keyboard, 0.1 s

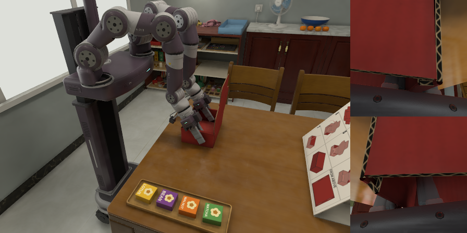R 101 604 777, 50 81 -31, 34 14 93, 24. L 168 613 965, 53 82 -19, 36 -2 93, 14. Base. Camera 1432, -1 53 85, 100 3 0

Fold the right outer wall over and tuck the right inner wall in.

R> x8 L> x3
